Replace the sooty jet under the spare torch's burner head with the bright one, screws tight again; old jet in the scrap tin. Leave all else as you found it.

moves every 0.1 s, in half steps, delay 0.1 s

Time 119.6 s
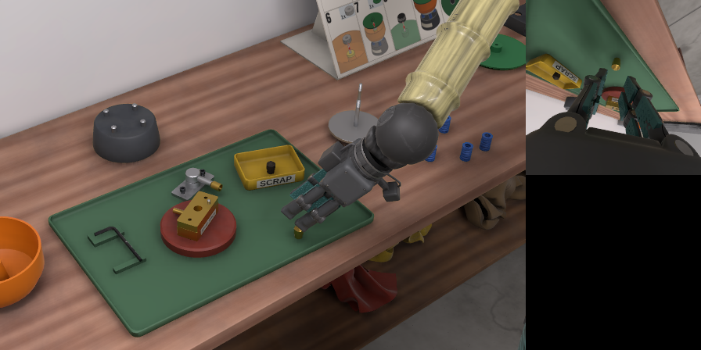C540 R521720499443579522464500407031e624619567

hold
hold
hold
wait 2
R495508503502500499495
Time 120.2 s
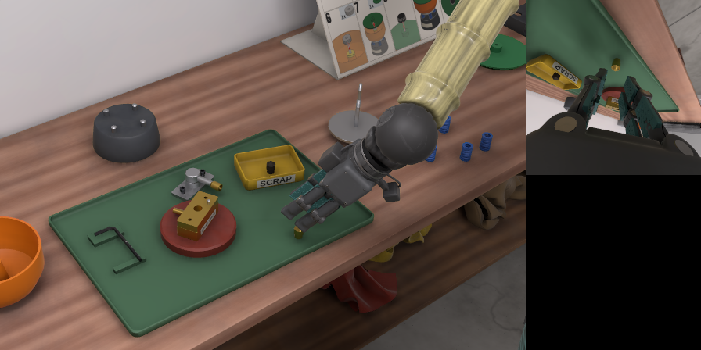C540 R521720499443579522464499407031e624620567

R489516505
R484526508
R485530510
R489524505
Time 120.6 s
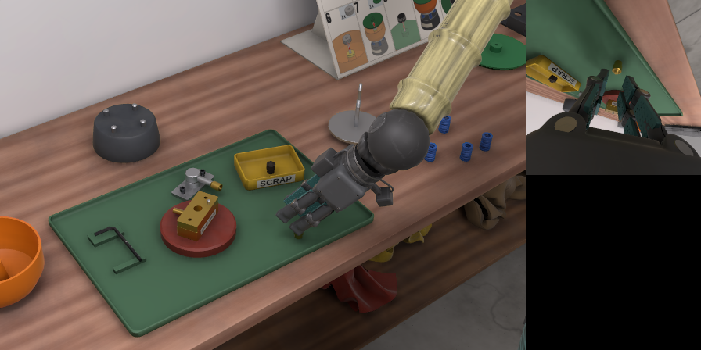C540 R518725501444580522464500407026e621623568

R496514500
R499506498
R500502500
hold
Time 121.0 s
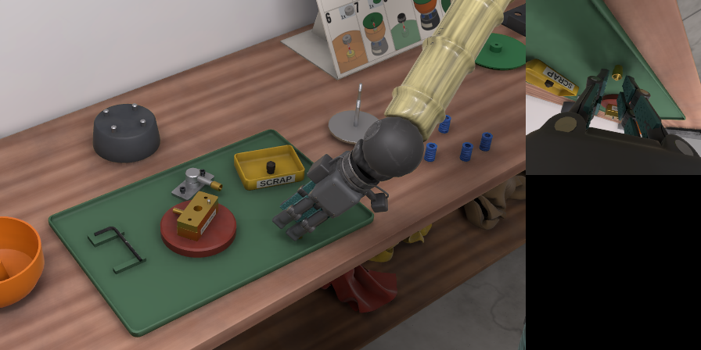C540 R517727501444579522464500407026e620624568

R500500500499500498485
hold
hold
hold
hold
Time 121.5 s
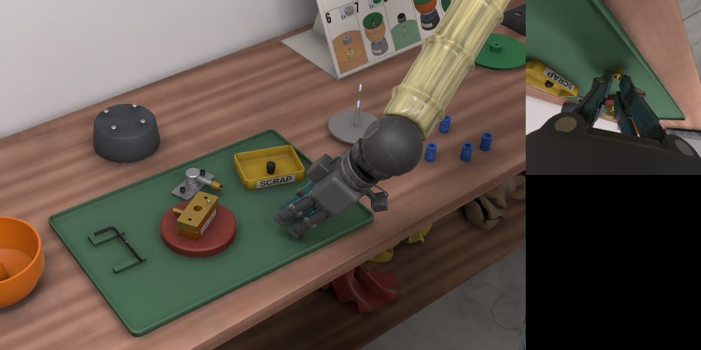C540 R517727501444580522464500407015e620624568

hold
R497490499
R493476499500498500500
R479456499500496500500
R460442500500496500500
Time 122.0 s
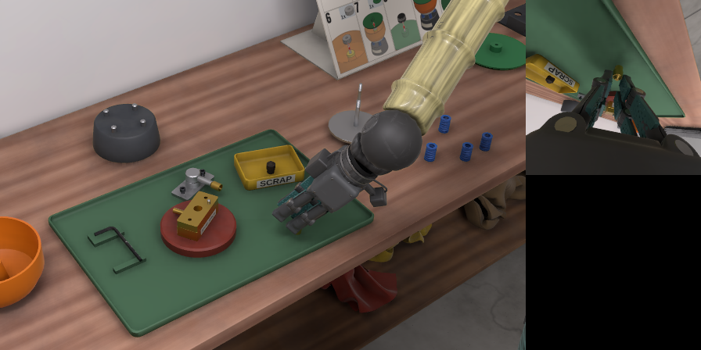C540 R515722501444580521465500406015e621620566

R435440500500494500500e486462478
R414446499500492500500e468474476
R400458502500492500500e453484475
R395472502500490500500e447492476
